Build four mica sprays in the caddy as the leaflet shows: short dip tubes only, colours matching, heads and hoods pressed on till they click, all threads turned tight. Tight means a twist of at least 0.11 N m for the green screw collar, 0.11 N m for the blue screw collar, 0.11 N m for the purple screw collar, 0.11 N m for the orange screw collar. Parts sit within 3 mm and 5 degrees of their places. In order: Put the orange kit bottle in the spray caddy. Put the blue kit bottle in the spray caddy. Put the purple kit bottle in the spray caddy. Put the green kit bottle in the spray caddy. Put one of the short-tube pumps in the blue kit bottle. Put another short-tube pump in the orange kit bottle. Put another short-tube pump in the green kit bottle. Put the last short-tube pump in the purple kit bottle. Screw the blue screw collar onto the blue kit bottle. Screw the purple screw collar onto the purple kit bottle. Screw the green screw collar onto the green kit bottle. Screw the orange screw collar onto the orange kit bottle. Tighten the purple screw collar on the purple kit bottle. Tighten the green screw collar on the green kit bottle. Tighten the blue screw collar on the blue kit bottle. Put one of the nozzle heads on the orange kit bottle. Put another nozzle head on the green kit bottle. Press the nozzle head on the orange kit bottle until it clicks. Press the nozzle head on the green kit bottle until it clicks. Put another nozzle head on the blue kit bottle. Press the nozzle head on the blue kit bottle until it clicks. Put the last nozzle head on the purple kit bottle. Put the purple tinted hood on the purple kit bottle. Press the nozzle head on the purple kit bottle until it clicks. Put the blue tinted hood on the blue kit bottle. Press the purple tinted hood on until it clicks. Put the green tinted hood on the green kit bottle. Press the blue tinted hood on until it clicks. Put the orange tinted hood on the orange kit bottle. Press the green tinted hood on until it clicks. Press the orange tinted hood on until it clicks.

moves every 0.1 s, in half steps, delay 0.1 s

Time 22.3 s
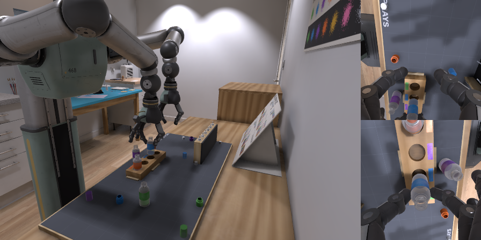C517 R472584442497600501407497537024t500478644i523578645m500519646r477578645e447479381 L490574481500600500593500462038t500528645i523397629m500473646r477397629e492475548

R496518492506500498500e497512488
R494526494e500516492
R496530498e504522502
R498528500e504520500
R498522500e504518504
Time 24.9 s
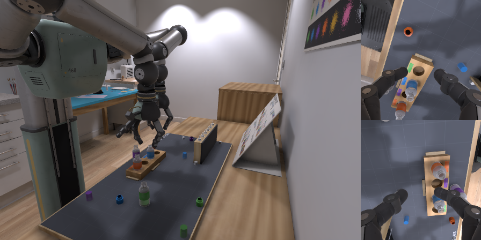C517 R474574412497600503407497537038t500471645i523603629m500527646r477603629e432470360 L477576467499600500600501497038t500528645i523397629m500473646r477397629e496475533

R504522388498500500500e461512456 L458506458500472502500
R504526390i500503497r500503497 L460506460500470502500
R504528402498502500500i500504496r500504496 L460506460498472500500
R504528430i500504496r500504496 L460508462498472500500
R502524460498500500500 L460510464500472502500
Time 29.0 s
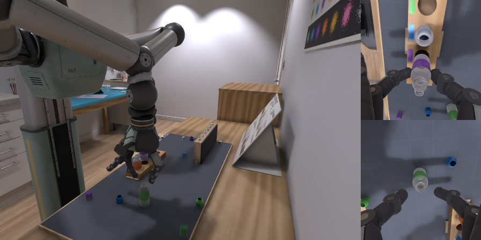C517 R476584379497600502408496538038t500471645i523599633m500527646r477599633e420476347 L468584432497600502593504462024t500522644i523414642m500480646r477414642e492478493

L498500502
hold
hold
hold
R498510504 L500508504498500500500
R498524504 L500518506496500502500
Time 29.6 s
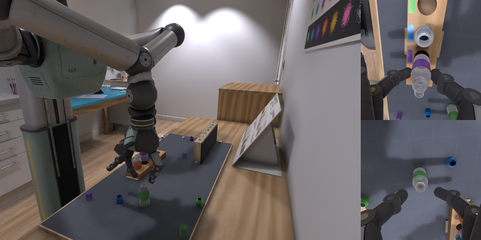C517 R476584379497600502408496538038t500471645i523599633m500527646r477599633e420476347 L468585432497600501593503462024t500522644i523414642m500480646r477414642e492479492

R500534504 L500526506496500502500
R500536504 L500528502
R498532502 L500526502
R498524500 L498520502
R498514502 L498514504
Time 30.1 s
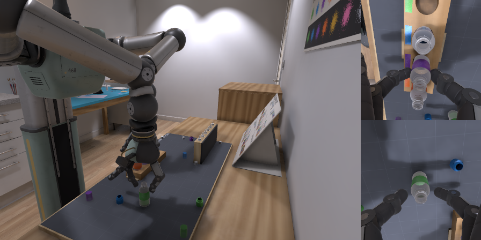C517 R476592379496600502408496538038t500471645i523599633m500527646r477599633e422481347 L469591432496600499593504462024t500522644i523414642m500480646r477414642e493484493

L498504502
hold
hold
R500500502t500501500i500504497m500499500r500504497 L498498502t500493498i500498499m500511497r500498499
Rt500505500m500496500 L498496502t500498499i500499500m500504499r500499500
R500500504 L498496502t500501500m500499500
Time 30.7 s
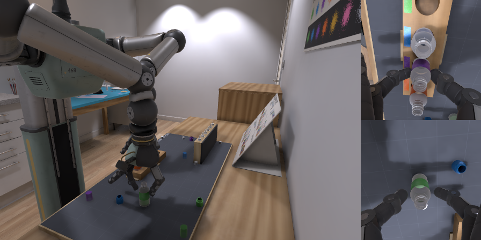C517 R476594379497600502408496538038t500471645i523599632m500527646r477599632e423483347 L469593432496600499593504462024t500522644i523413642m500480646r477413642e493485493

Rm500496500 L498494502i500501500r500501500
Rt500504500m500496500 Lt500501500
Rt500504500m500496500 L498492502t500501500m500500499
Rt500504500m500496500 L498476502t500503500i500496498m500498500r500496498
R498494502t500502499m500497499 L498458502t500505500m500496500e496470504
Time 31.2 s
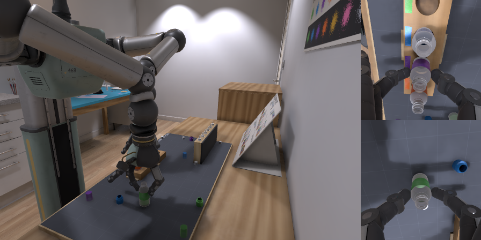C517 R476595379497600502407496538027t500477645i523602629m500522646r477602629e423483347 L468591432496600499593504462029t500524644i523418644m500478646r477418644e493483494

R498478504t500505498i500497502m500491497r500497502 L500436504t500504500e495456510
R499460510t500509497i500494505m500485495r500494505e500474506 L502420506i500490493r500490493e495450518
R498446536t500510497i500494505m500485495r500494505 L515416513i500492495m500498500r500492495e496450528
R498442566t500510497i500494505m500485495r500494505 L535422524i500488491r500488491e498452542
R499446588t500511497i500494505r500494505 L560440541t500501500i500491493r500491493
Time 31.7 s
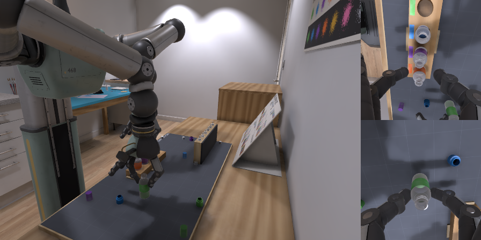C517 R476586384497600502408496538024t500478644i523597634m500520646r477597634e424476349 L471572433496600499593503462037t500528645i523410640m500474646r477410640e492470501

R502454602t500510497i500493505r500493505 L581462551502500500500
R500462610i500493505r500493505 L596482559i500492494r500492494
R500464612500498500500 L602494562502500502500
R499464614i500495503m500485495r500495503e546480567 L602500564
R499464614 L602502564
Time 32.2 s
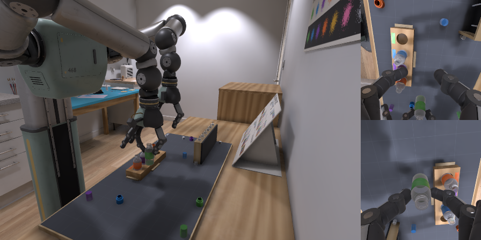C517 R477575410497600501407497537024t500479644i523589640m500520646r477589640e432472360 L493565446495600500593505463038t500529645i523400631m500473646r477400631e494467515

R499464614 L602502564502500498500i500499499r500499499e500498532
R498470612i500498501r500498501 L600502562
R499486614 L600504558502500500500
R498510606i500497501r500497501 L589510553
R498548576 L564516538
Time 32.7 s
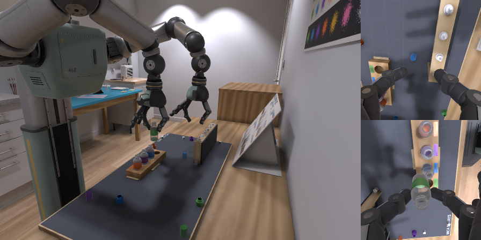C517 R477568441497600501407497537024t500479644i523585642m500520646r477585642e443468381 L521567464494600501592506462038t500529645i523398629m500473646r477398629e494468525

R498578542500500500500i500497501r500497501 L539520524
R497574514i500496502r500496502 L517512509502500498500
R496550500e508528508
R496526496
hold
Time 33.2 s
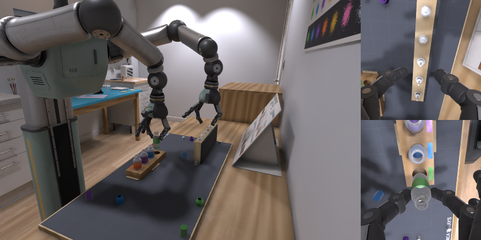C517 R477584453497600501407497537024t500479644i523580644m500520646r477580644e450479392 L532570470494600502592506462038t500529645i523398629m500473646r477398629e495470525

hold
hold
hold
hold
R496498496 L496498496
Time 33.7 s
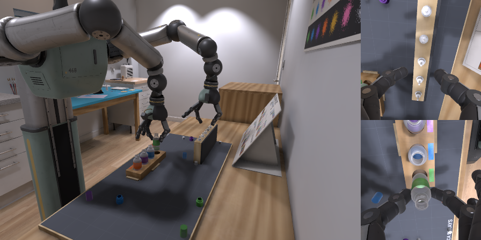C517 R477585453497600501407497537024t500479644i523578645m500520646r477578645e450479392 L532570470494600502592506462038t500529645i523398629m500473646r477398629e495470525

R496498496 L494498494
R496498496
hold
hold
R498508498502500500500 L498500500
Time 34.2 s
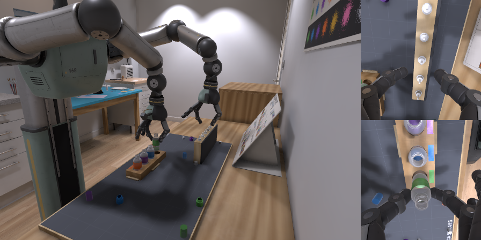C517 R477585452497600501407497537024t500479644i523578645m500520646r477578645e450479391 L531570469494600502592506462038t500529645i523398629m500473646r477398629e495470525

R498518498504500500500 Lt500497500m500503500
R498526498504500500500 L496502498t500493500m500507500
R498530498 L496504498t500490500m500510500
R496526498 L496506500t500489500m500510500
R496520500 L496508500t500497499i500501501m500504499r500501501
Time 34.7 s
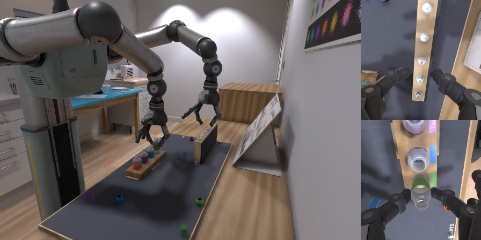C517 R477590452497600503407496537024t500479644i523578645m500520646r477578645e451483390 L531571469494600502592506462028t500524645i523398629m500479646r477398629e495471525

R496516498 L496510500t500500501i500499500m500500501r500499500
R498508498 L498510498t500499501m500501501
R498500498 L498508498t500499500m500501500
L496508498t500494498i500502502m500509497r500502502
L496508500t500497500i500500499m500503500r500500499
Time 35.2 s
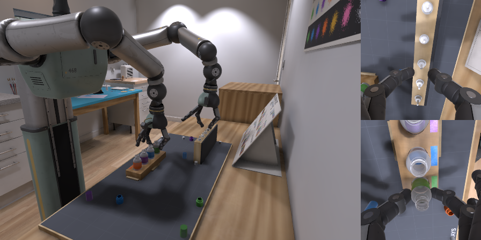C517 R477593452497600503407496537024t500479644i523578645m500520646r477578645e451485390 L531574469494600502592506462018t500519645i523398630m500483647r477398630e496473525

L498508500t500498499m500503499
L498508500t500495499i500501501m500507498r500501501
L498508498t500501501i500497497m500499501r500497497
L496506498t500498499i500497497m500503499r500497497
L496504500t500501501i500496496m500495502r500496496
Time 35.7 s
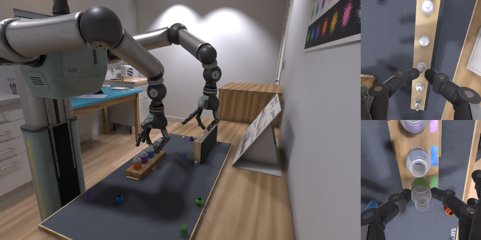C517 R477593452497600503407496537024t500479644i523578645m500520646r477578645e451485390 L531577470494600502592506462006t500514644i523401632m500491645r477401632e496474524

L498504500
hold
L496500498
hold
hold
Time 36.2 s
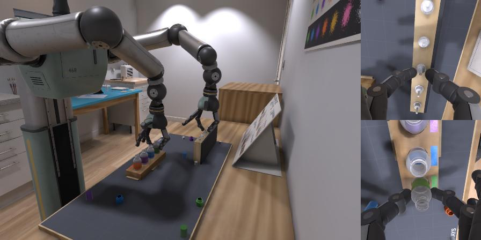C517 R477593452497600503407496537024t500479644i523578645m500520646r477578645e451485390 L531578470494600502592506462012t500515645i523401632m500486647r477401632e497475524

hold
R498498500t500505499m500492498 Lt500497500i500496497m500503500r500496497
R498496500t500500499m500499500 Lt500495500m500505500
R498494498t500499500m500501500
R496494498 L498500498t500495500m500505500
Rt500499500m500501500 Lt500495500m500505500
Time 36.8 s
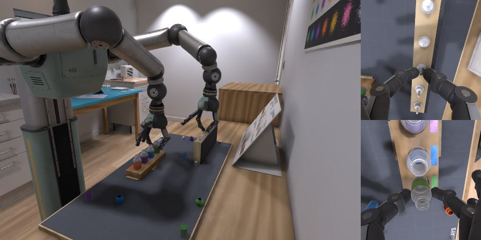C517 R477593452497600503407496537027t500477645i523578645m500522646r477578645e451485390 L531579469494600502592506462003t500511645i523398629m500491647r477398629e497475524

R498496500t500499500 Lt500495500m500505500
Rt500495500m500504500 L496500500t500498499i500501501m500504498r500501501
Lt500496497i500504504m500509495r500504504
Ri500503499r500503499 Li500506505r500506505
Ri500513493r500513493 Lt500493497i500507506m500509496r500507506
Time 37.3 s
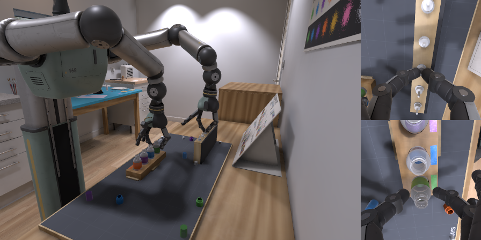C517 R477592452497600503407496537034t500473645i523579645m500526646r477579645e451485390 L531579470494600502592506462000t500510645i523399631m500493646r477399631e497475524

Ri500517490r500517490 Li500506505r500506505
Rt500499500i500516489m500501500r500516489 Li500504503r500504503
R496488498i500512491r500512491 L498488498
R496470498i500507494r500507494 L498468498
R498448498i500507494r500507494 L496446498t500495498m500508497
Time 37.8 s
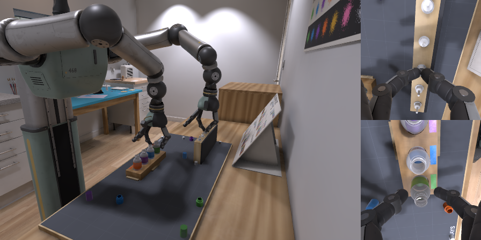C517 R477591452497600503407496537037t500472645i523597634m500527646r477597634e451484390 L531577469494600502592506462000t500509645i523408638m500492646r477408638e497475524

R498430494i500504496r500504496 L496426500t500497499i500499499m500506498r500499499e488458501
R497424478500500498500i500503497r500503497 L496416500i500498498r500498498
R499426454 L496412498
R502444430 L475428487i500501500r500501500
R507464407498500500500e462468438 L444450473t500496499i500503502r500503502
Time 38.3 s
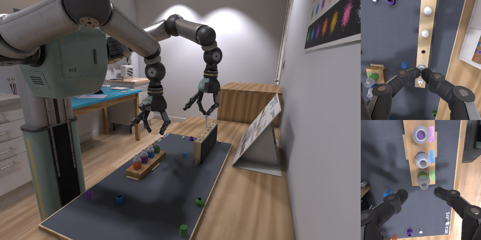C517 R477572445498600503407497537038t500472645i523602629m500527646r477602629e446473384 L530557469495600502593506462000t500510645i523407637m500492647r477407637e493464526

R506482393498500498500e458478432 L418478463
R506494387e458490430 L401496456e489478487
R503502386498502498500 L393510452e491478476
R505504384 L389518450
R506506387498500498500 L391522450
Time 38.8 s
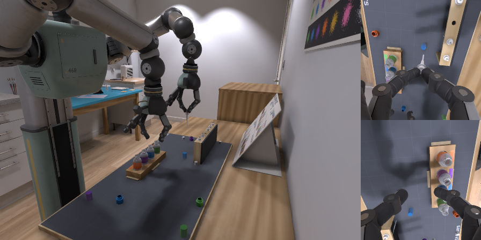C517 R479570415499600502407499538038t500472645i523603629m500527646r477603629e435468365 L506554458495600503593505463000t500509645i523410639m500492647r477410639e490457525

R506510393498500498500 L391522450m500507497
R505514414498500498500 L393524454t500495498i500501500m500508497r500501500
R503518444498500498500 L399526458i500502501m500509497r500502501
R500516470 L418528465i500503502r500503502e499512446
L445528477i500503502m500509496r500503502
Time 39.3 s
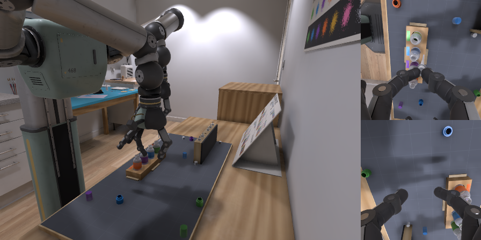C517 R481574392500600501407500538038t500472645i523603629m500527646r477603629e425471352 L476562444495600503593505462000t500509645i523412640m500492647r477412640e491461510

L471520490t500494498i500504502r500504502
R500498504 L488510499
Lt500496498m500507497
Li500497499m500506497r500497499
Li500496498r500496498
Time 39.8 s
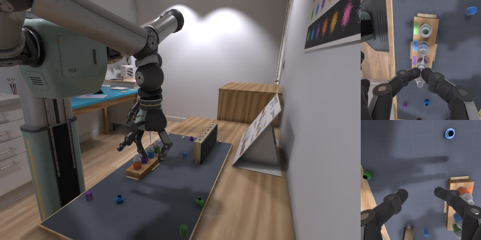C517 R482574392500600501407500538038t500472645i523603629m500527646r477603629e425471352 L473565442495600502593506463000t500509645i523416642m500492647r477416642e491463507

Li500496498r500496498
Li500497498r500497498
R498498504 L500498504
R498498506 L500498506
hold
hold
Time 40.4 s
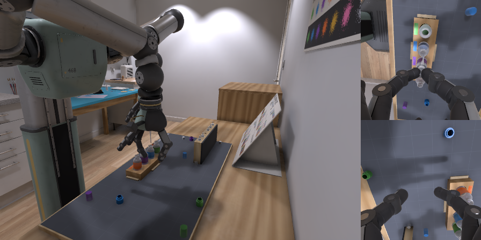C517 R481574392500600501407500538038t500472645i523603629m500527646r477603629e425471353 L473565443495600502592506462000t500509645i523410639m500492647r477410639e491463507

hold
L498508500500500502500
L498520500500500504500
L500526500502500504500
L500528500502500504500
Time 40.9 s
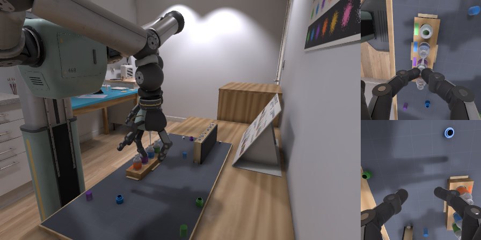C517 R481574392501600501407500538038t500472645i523603629m500527646r477603629e425471353 L473568443493600503592508462000t500509645i523410639m500492647r477410639e492464507

L498534500
L498540500
L498542502
L498538502
L498532502
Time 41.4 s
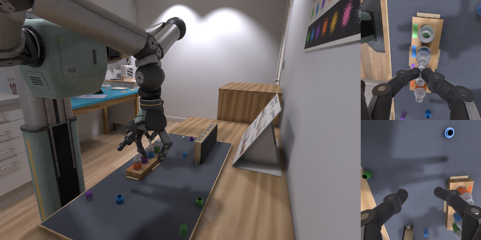C517 R481574392500600501407500538038t500472645i523603629m500527646r477603629e425471353 L473578442491600504592509462000t500509645i523410639m500492647r477410639e494471504

L498524502
hold
L498502500
hold
hold
R502498508500502500500t500501500m500499500 L498498502t500497499m500505498
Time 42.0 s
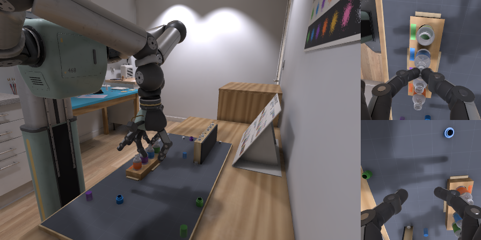C517 R481574392501600501407500538038t500472645i523603629m500527646r477603629e425471353 L473583442491600503592509462000t500509645i523410639m500492647r477410639e494475503

R509496514500504500500t500505500m500495500 L498496502t500499500m500502500
R513496523502506498500t500508500m500492500 L498496502t500501500m500499500
R520494531502508498500t500510500m500490500 L498494502
R526492539502510498500t500503500i500499501m500495499r500499501e528500530 Lt500501500
R531492548504512498500i500501500m500499500r500501500e532500536 L498492502t500501500m500499500
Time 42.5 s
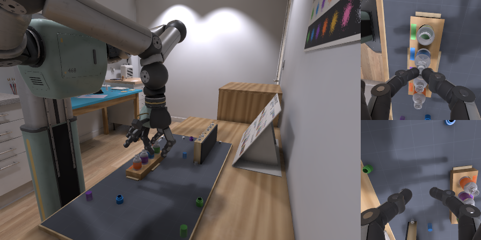C517 R486573397502600502410501543022t500479645i523603629m500519646r477603629e428472355 L473582442491600503592509462003t500510645i523410639m500490647r477410639e494474503

R535492552504514498500t500502500m500498500 L500478504t500503500m500497500
R537492554504514498500t500501500i500499500m500499500r500499500 L506460508t500506500i500496497m500494500r500496497
R537490554506514498500t500505499i500497503m500494498r500497503 L527452524t500506500i500492494r500492494e496464534
R537490554506514498500t500502500i500501499m500498500r500501499 L551454545i500490493r500490493
R537490556504514498500t500501500i500502498r500502498 L572466562i500492494r500492494
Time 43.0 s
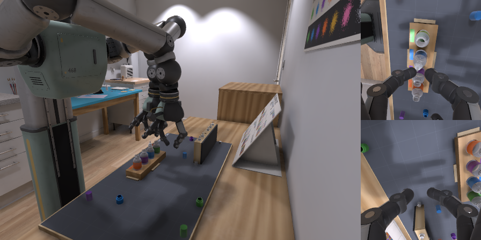C517 R497571413504600506417500555015t500482644i523600632m500515645r477600632e438473367 L479572447491600503592509462014t500516645i523403634m500485647r477403634e494467511

R537492556504514498500t500504499i500500499m500495499r500500499 L584480571i500495496r500495496
R537492554506516498500t500499501i500502498m500501501r500502498 L590488575498500498500i500498498r500498498
R535492552506514498500t500502499i500502498m500497499r500502498 L588492575i500497497r500497497e496494564
R535490552506514498500t500500501i500503498m500502501r500503498 L590492575
R535490552506514498500 L590492575502500498500
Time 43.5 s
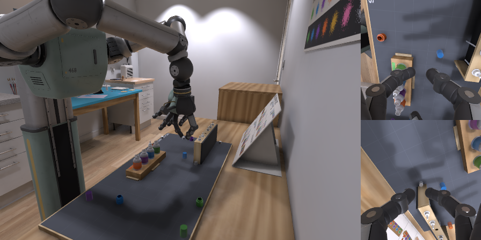C517 R508569429507599510425498567013t500483644i523598633m500513646r477598633e445476379 L504569468491600502592509462015t500517645i523400632m500484647r477400632e493465532

R537492552506514500500i500504496m500502501r500504496 L591492577
R537494552504514500500 L588492575500500496500
R535496550504514498500 L590494575
R531498546506514498500 L590494573
R526500539506512498500 L586496571e505520510
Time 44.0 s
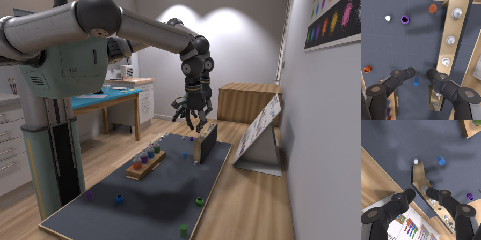C517 R517568442508599513434496575014t500483645i523602629m500515647r477602629e450478390 L527568487493600502592507462015t500517645i523400632m500484647r477400632e492466541

R520504529504508498500 L578502564
R511508517502504500500 L557510547500500498500
R505510510502502500500 L534514528
L513510513
R496500500
